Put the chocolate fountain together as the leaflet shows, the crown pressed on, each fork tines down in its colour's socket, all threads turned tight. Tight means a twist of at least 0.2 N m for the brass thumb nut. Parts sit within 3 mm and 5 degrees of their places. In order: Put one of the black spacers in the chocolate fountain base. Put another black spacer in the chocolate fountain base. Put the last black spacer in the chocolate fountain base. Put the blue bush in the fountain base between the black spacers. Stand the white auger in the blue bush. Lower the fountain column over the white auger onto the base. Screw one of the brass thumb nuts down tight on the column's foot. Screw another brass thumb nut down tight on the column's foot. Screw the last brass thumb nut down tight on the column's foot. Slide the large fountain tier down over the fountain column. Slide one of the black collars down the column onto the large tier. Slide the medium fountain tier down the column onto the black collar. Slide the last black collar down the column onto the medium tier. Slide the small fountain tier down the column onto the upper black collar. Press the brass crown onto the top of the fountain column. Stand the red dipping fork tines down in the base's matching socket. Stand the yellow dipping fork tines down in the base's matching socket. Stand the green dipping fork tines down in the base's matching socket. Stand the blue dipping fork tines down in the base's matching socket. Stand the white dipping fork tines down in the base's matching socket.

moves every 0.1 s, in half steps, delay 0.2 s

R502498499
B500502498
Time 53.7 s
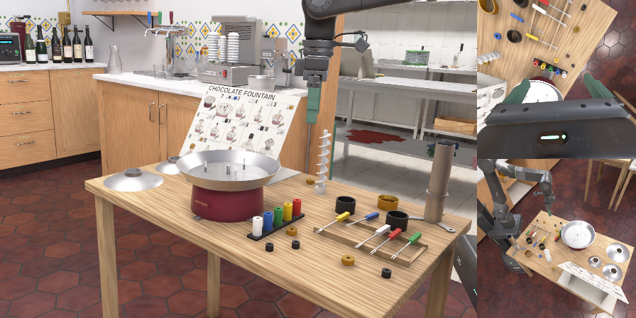C517 R545545477500600500477500403110e625457440

B499507494
R502500499 B497514487
B496521480
B495528474
B494534469
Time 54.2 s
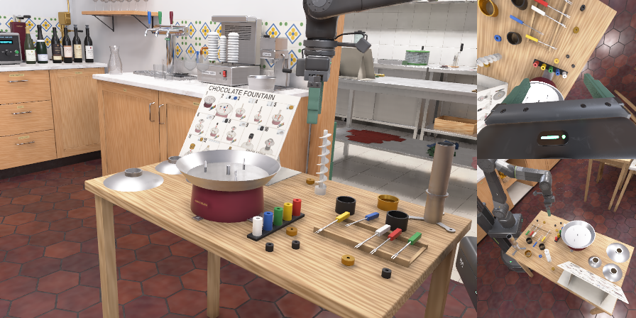C517 R546545477500600500475500403110e625457438

B493540463
B492545457
B492550453
B491555449
B491560444
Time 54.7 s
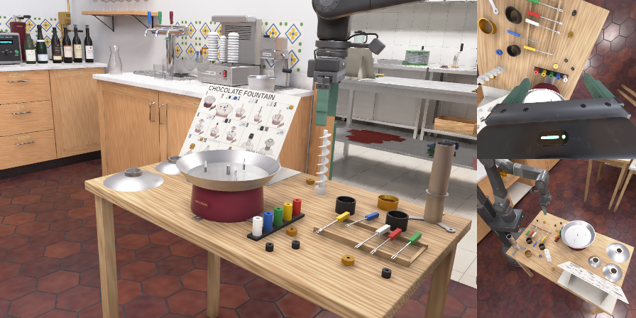C517 R552545471500600500462500408110e624457423

B490563440
B490566438
B490568437
B490570435
B490571433
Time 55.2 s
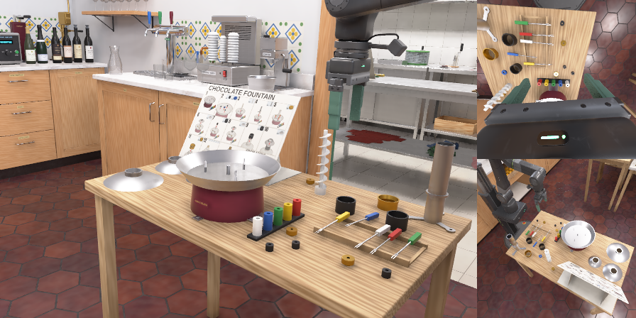C517 R559545461500600500442500418110e620457399

B490572433
B490571434
B490570435
B490568436
B490565439
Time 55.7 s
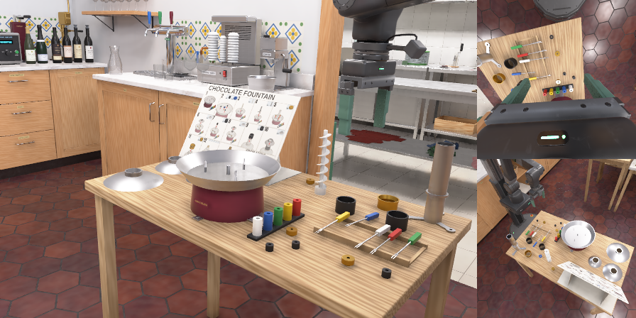C517 R564545448500600500424500435110e607457373

B490562442
B491559445
B491555449
B492549454
B493544459
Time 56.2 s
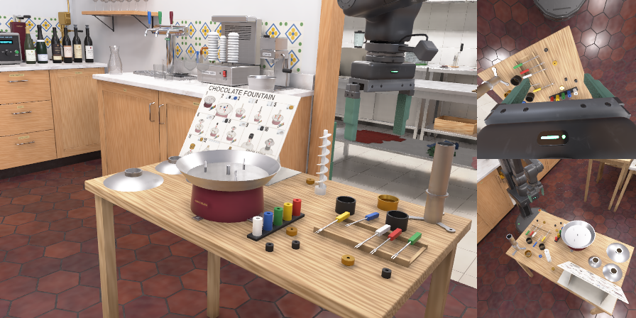C517 R566545436500600500411500454110e591457353

B494538464
B494532469
B495526475
B496519482
B497512488
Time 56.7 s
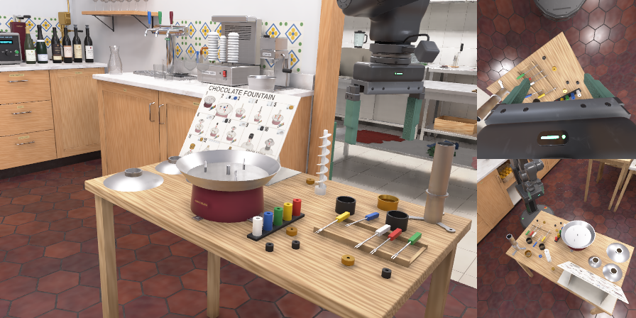C517 R566545428500600500406500467110e578457342

B499506495
B501503498
B503505496
B506511491
B509516487
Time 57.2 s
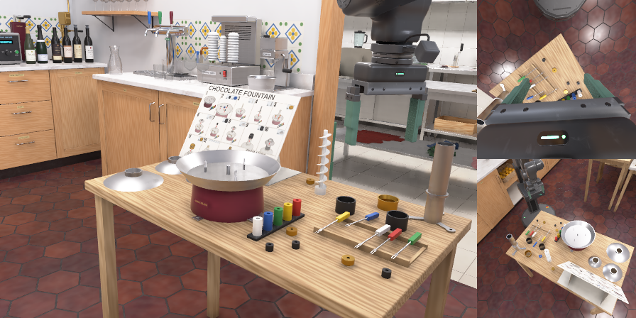C517 R566545427500600500405500470110e574457339

B512521484
B515525480
B517529476
B520533473
B522537470
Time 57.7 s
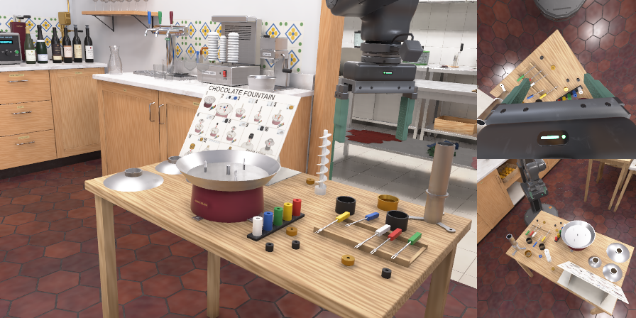C517 R562545430500600500403500476110e566457342

B525541467
B527544464
B529548461
B531551459
B533553457
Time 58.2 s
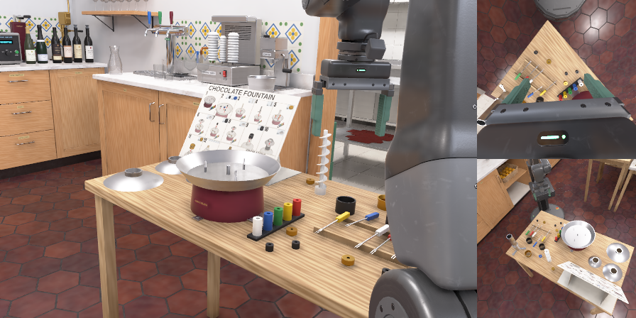C517 R554545439500600500401500488110e548457351

B534555454
B536557452
B537559451
B538561451
B538562449
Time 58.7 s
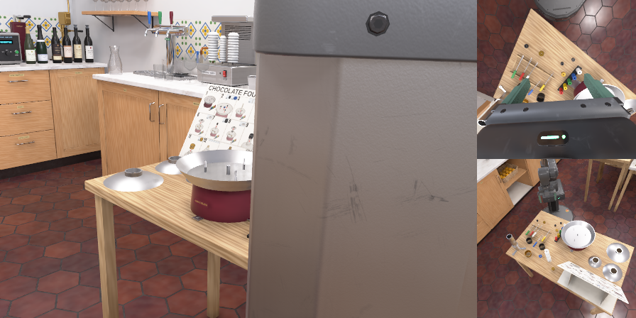C517 R544545453500600500400500505110e524457366

B539562448
B540562448
B540563449
B539562449
B538561449
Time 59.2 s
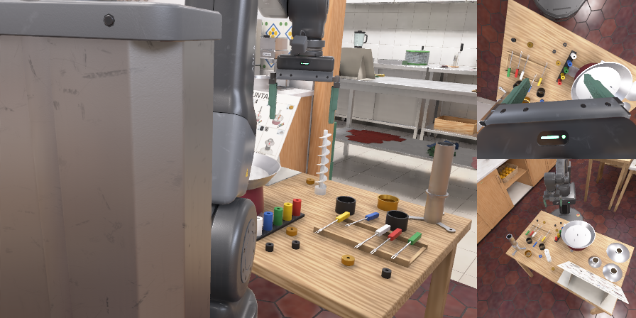C517 R537545470500600500403500524110e501457389

B537560450
B537559452
B536558453
B534556455
B532553457
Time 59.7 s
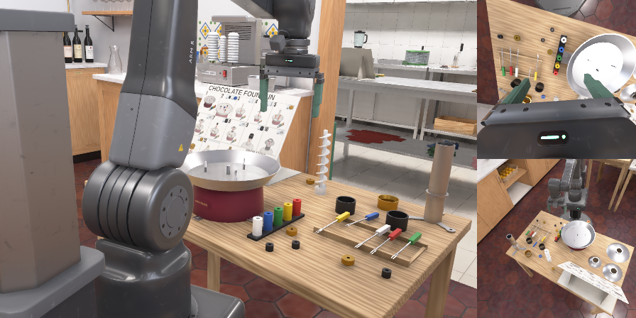C517 R533545488500600500409500542110e482457415

B531550459
B529547461
B527544464
B524540467
B522536470
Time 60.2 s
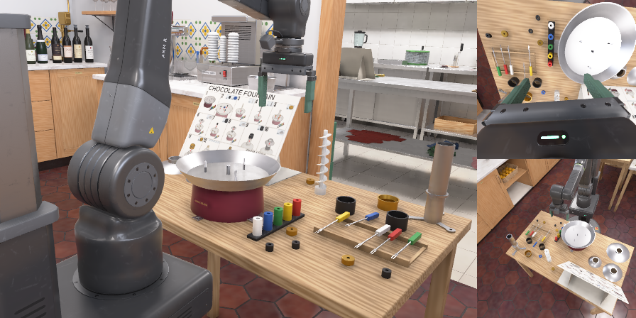C517 R532545504500600500417500556110e470457440

B520532473
B517529477
B514524481
B511520484
B509515488
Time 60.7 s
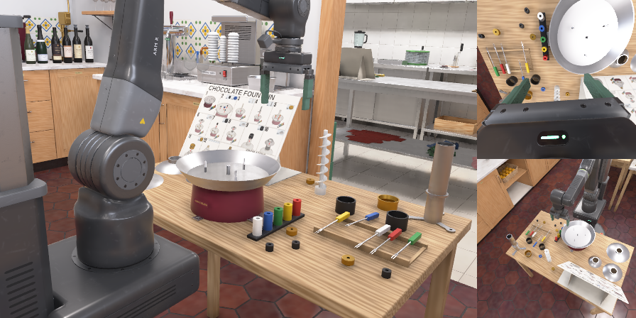C517 R534545514500600500423500564110e465457458

B506510492
B503505496
hold
hold
hold
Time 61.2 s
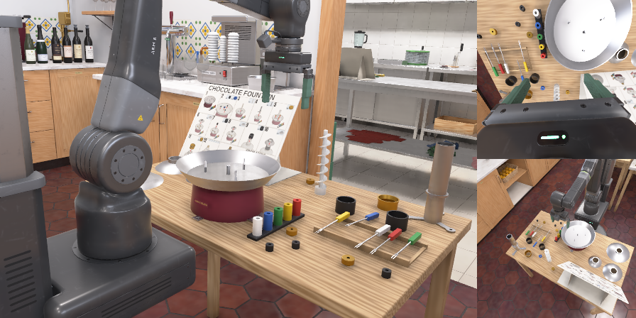C517 R534545517500600500426500567110e463457465

hold
R512516477501508498460
R527536451504516497460
R538550434504520497460
R543554425503524495500
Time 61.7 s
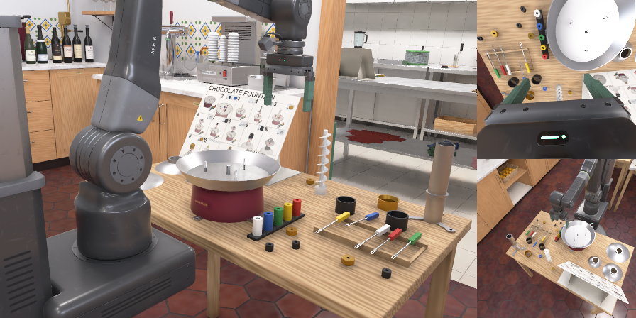C517 R536548513501600501428500570110e464457465

R544558422503526495460
R544558422503526495460
R544560422503526495466
R544558422503526495500
R545558420501524494500
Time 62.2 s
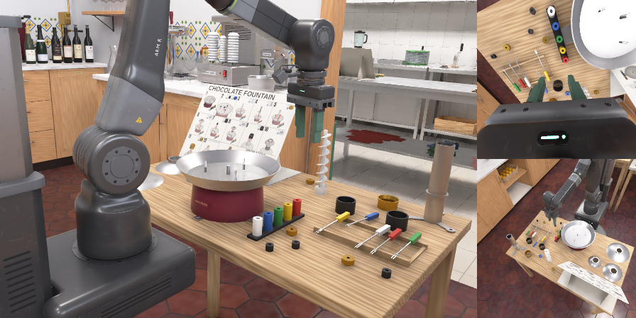C517 R548564493505600504446500584035e470458462

R545558420501524494500
R544558422501526494500
R544558422501526494500
R544558422501526494500
R544558422501526494500
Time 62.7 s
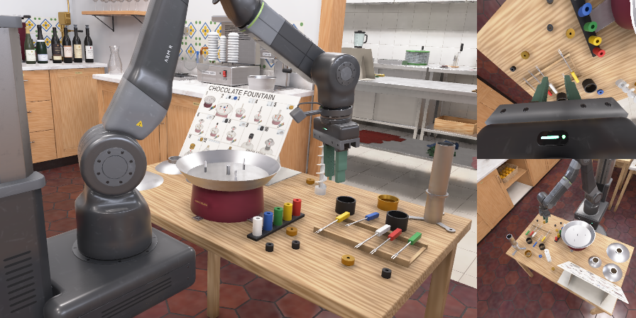C517 R561580471510599504468500595032e483462460

R544558422499526493500
R544558422499526493500
R544558422499524493500
R543556423499524493500
R538546434500522496500
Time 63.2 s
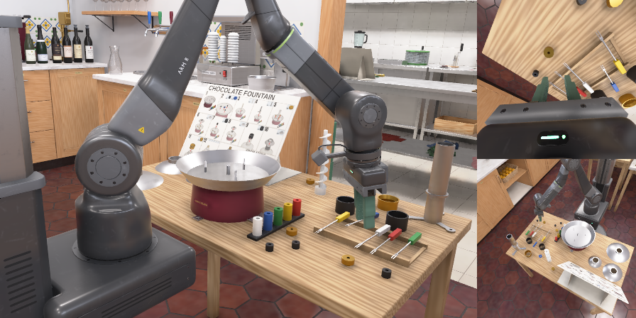C517 R574597450516599502492500600032e500470455

R527536449500516496500
R515518472499508497500
R502504492498504499500
hold
hold
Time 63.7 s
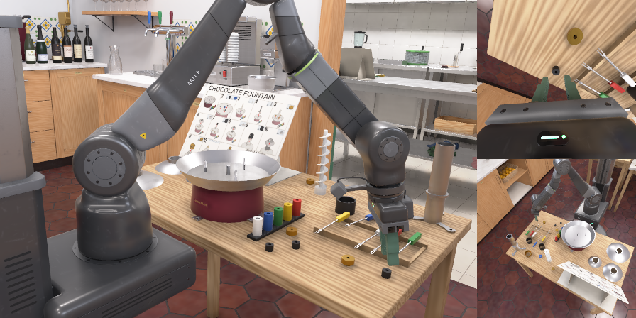C517 R582607436519598499506500600032e512478449

hold
hold
hold
R496496500
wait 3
R500520500
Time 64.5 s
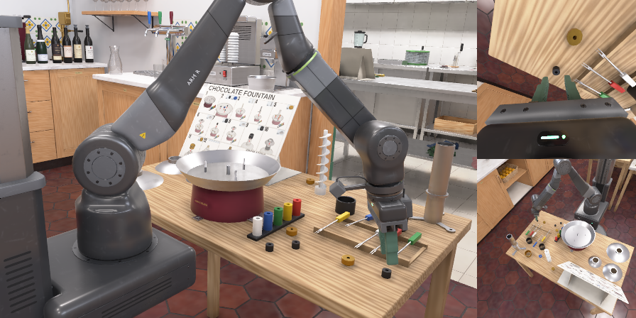C517 R581606436519598499507500600032e512477450

R500540500501500498500
R498544499
R498532499
R497518501
hold
hold
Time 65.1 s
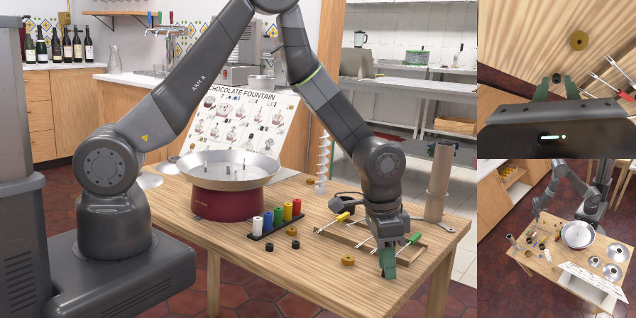C517 R582615436520598499507500600032e517482450

R498496499500498500468
hold
R500498500
hold
hold
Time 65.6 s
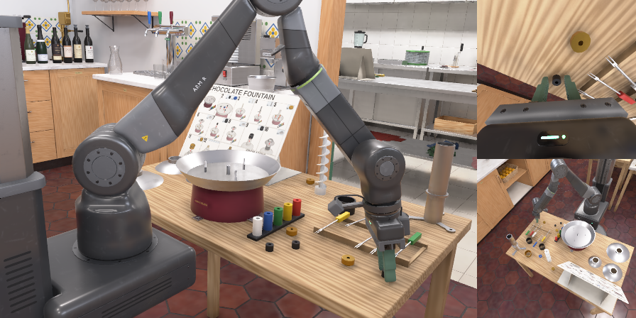C517 R581615436520598499506500600032e518482450

hold
R497494501
R494470503
R487442511500498500500
R471430532500492500500
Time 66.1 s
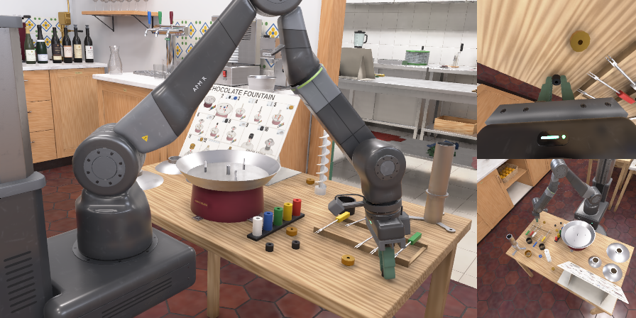C517 R582614437520598499506500600016e518482450

R457432554499488502500
R448438567499484502500
R443446572501480503500
R441454575501476503500
R441458580501472503500
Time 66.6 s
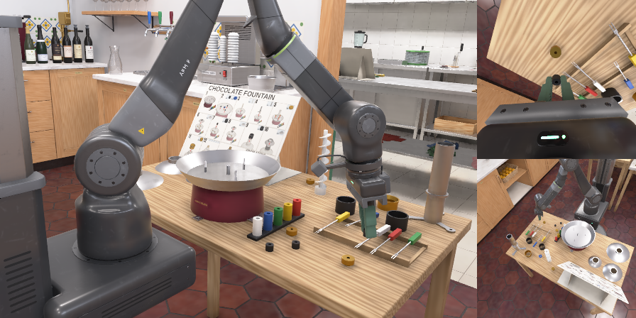C517 R572597449519598501495500600016e502471454

R440462581501472503500
R440462581500472500500
R441462580500472500500
R441462580501472503500
R441464580501472503500
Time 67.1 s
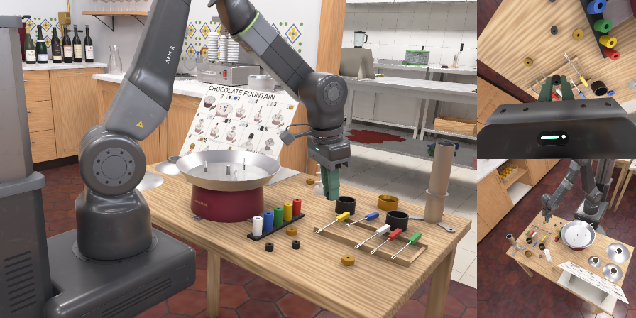C517 R556586471517598505470501595016e484462460

R441464580502472501500
R440462581502472501500
R440464581499474502500
R440470581499474502500
R440474581502474501500
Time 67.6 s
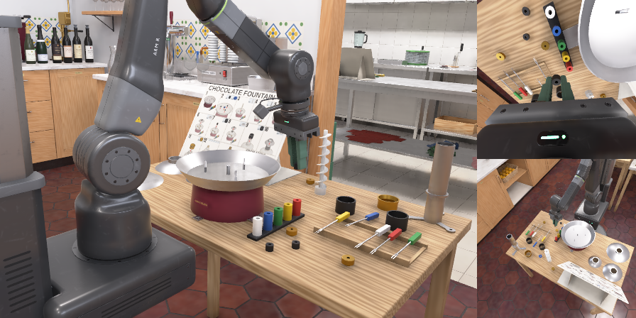C517 R540576493514599509446500584016e469458461

R438482582503476499500
R436490581503478499500
R433500582503480499500
R434508580504482497500
R441520572505484498500
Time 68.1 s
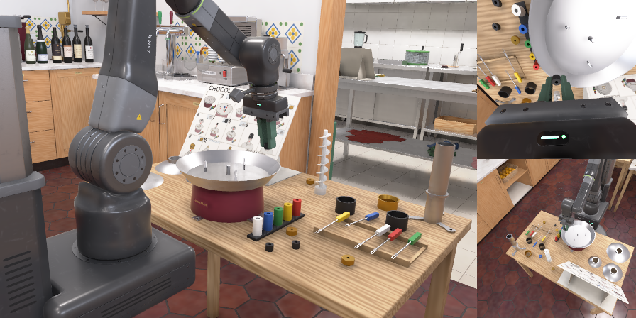C517 R523572515513598512429501570016e460456463

R452530560504486500500
R470542538
R487548516
R496530503
R498510499501498498500
